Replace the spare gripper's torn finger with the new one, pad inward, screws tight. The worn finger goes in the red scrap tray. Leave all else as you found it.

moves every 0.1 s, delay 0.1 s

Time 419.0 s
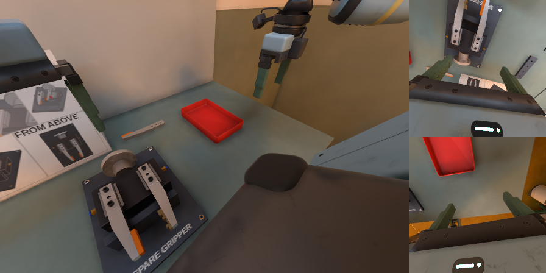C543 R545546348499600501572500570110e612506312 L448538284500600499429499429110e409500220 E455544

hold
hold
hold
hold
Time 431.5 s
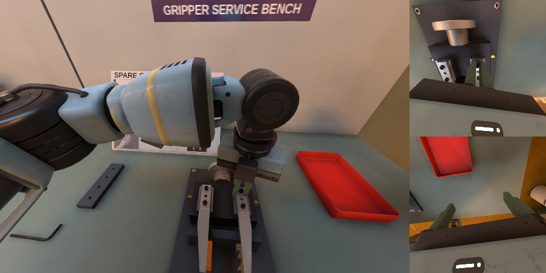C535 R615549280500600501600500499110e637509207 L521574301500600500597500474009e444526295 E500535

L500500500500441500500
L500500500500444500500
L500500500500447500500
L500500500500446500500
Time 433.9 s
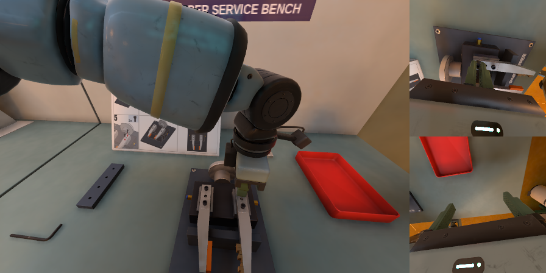C535 R615549280500600501600500499110e637509207 L520574301500600500482500402009e449497280 E500535

L500500500500550500500
L499500501500559500500
L500500501501559500500e495517511
L501500500501559500500
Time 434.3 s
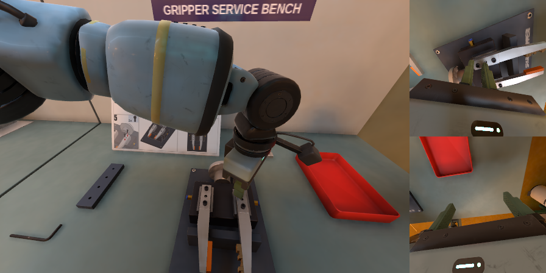C535 R615549280500600501600500499110e637509207 L520574301500600499430500429019e446504286 E500535

L500500499500559500500e497515508
L499501500500559501500
L500500501501559501500e498515507
L500500500500559500500e498513506
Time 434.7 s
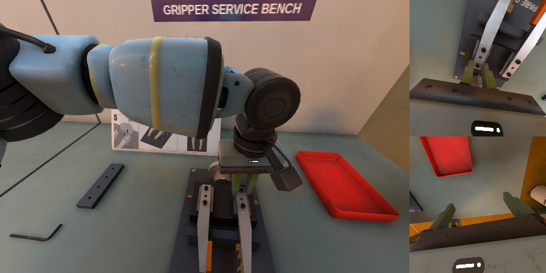C535 R615549280500600501600500499110e637509207 L520574301500600500401500510019e445511290 E500535

L500500500500559500500
L500501500500559500500e499512505
L500501500500559500500
L500500500501559500500
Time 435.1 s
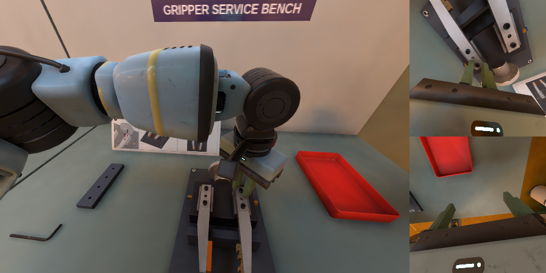C535 R615549280500600501600500499110e637509207 L520574301500600500446500584019e444517292 E500535

L500500500501559500500e499509503
L500500500500556501500e500501500
L500500500500553501500
L500500499501554500500e500506502
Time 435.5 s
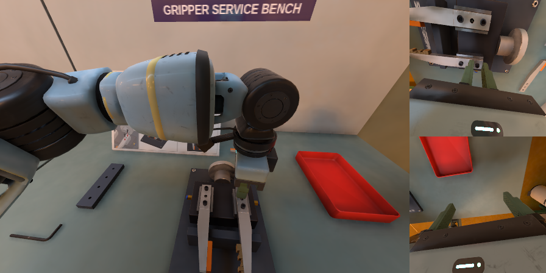C535 R615549280500600501600500499110e637509207 L520574301500600500530500596019e444521294 E500535

L500501500501557500500
L500500500500559500500
L501500500500559500500e500508502
L500500500500559500500
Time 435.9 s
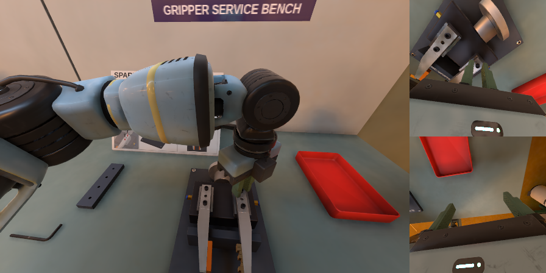C535 R615549280500600501600500499110e637509207 L520574301500600500591500541019e444525295 E500535

L500500500500559500500
L500500500501559500500e502508502
L500500500501560500500
L500500500500560500500e501505501
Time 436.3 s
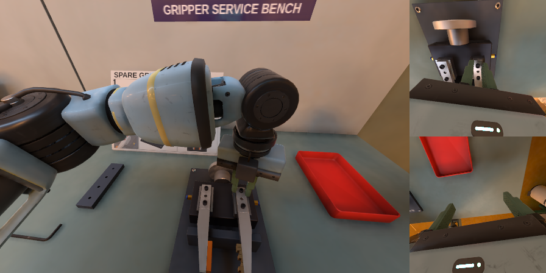C535 R615549280500600501600500499110e637509207 L520574301500600500589500455019e444529296 E500535

L500501500500558500500
L500500500500541500500
L500500500500518500500
hold
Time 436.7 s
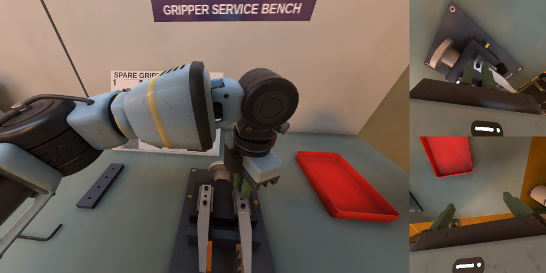C535 R615549280500600501600500499110e637509207 L520574301500600500530500405019e444531296 E500535

hold
L500500500500475500481
L500500500500450500500e499493499
L500500500500441500500
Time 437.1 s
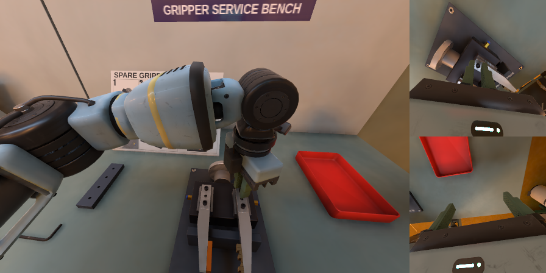C535 R615549280500600501600500499110e637509207 L521574301500600500540500408010e445532296 E500535

L500500500500441500500e499491498
L500500500500440500500
L500500500500440500500e500491498
L500500500499441500500
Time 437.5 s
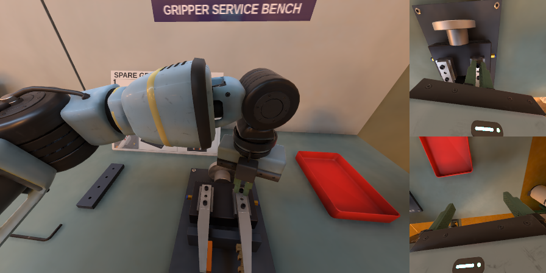C535 R615549280500600501600500499110e637509207 L520574301500600500597500474009e444528296 E500535

L500500500499441500500e499489497
L500500500500441500500
L500500500500441500500e500489497
L500500500500441500500
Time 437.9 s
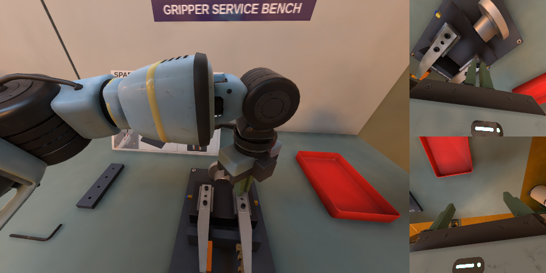C535 R615549280500600501600500499110e637509207 L520574301500600500581500559009e444523294 E500535

L500500500500441500500e500488496
L500500500500440500500
L501500500499440500500e502489496
L501500500499441500500
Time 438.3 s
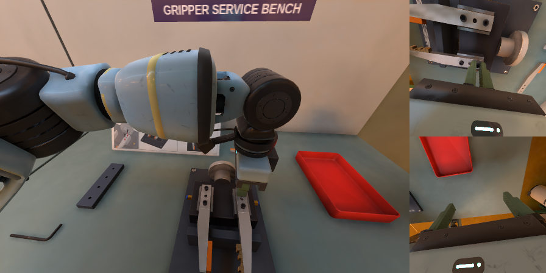C535 R615549280500600501600500499110e637509207 L520574301500600500504500600009e444519293 E500535

L501500500500441500500e501488495
L500500500500441500500e501486494
L500500501500441499500
L500500501500441500500e502485493
